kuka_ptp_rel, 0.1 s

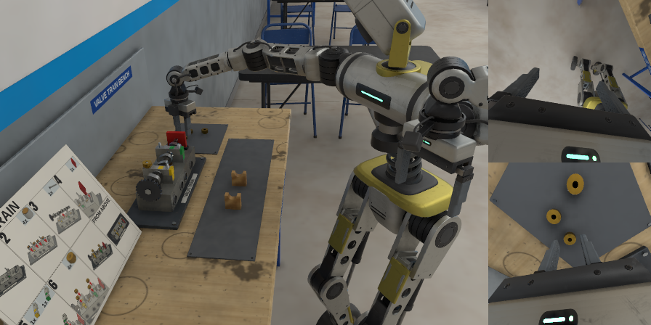R joints 81 74 -101 45 -78 75 -56, 380 -660 38, -1 0 -100, -43 90 0, 40. L joints 14 111 16 131 -54 97 -136, 257 311 292, 0 0 -100, 0 -100 0, 110. Torso joints 439. Base. Camera 833 748 745, -38 -77 -50, -89 46 -4

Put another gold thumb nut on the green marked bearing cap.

R: PTP_REL {A1 -0.94, A2 -0.36, A3 0.02, A4 -0.45, A5 0.57, A6 -0.74, A7 -0.23}
L: PTP_REL {A1 0.09, A2 -0.06, A3 -0.05, A4 0.03, A5 -0.01, A6 0.05, A7 0.02}
